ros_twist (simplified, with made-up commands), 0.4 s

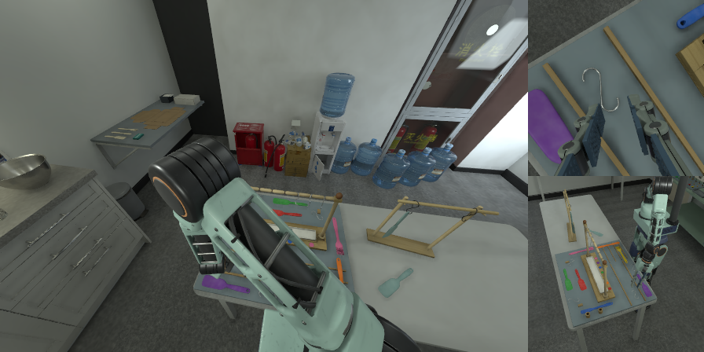R 283 370 829, 36 16 -92, 89 -34 30, 32. Base. Camera 2 150 1600, 73 13 -67, 17 -98 0

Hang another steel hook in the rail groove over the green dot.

twist: {linear: {x: 0.000, y: 0.005, z: 0.002}, angular: {x: -0.40, y: 0.01, z: 1.07}}
gripper: {position: 0.032}
cmd_vel: {linear: {x: 0.000, y: 0.000}, angular: {z: 0.000}}
